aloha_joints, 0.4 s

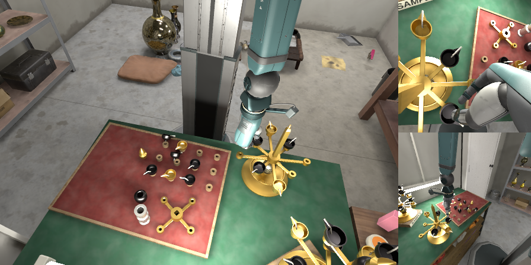R joints -37 77 95 8 66, 376 286 151, -53 29 -80, 70 -39 -60, 5, tips 15 32 125, 16 61 126, 6 43 74. Torso joints 970. Base. Camera 844 251 700, -61 -19 -77, -33 94 3
[-0.648, 1.346, 1.658, 0.137, 1.156, 0.05, 0.015, 0.032, 0.125, 0.016, 0.061, 0.126, 0.006, 0.043, 0.074, 0.970, 0.000, 0.000, 0.000]

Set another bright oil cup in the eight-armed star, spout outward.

[-0.455, 1.332, 1.582, 0.224, 0.567, 0.05, 0.015, 0.032, 0.125, 0.016, 0.061, 0.126, 0.006, 0.043, 0.074, 0.970, 0.000, 0.000, 0.000]
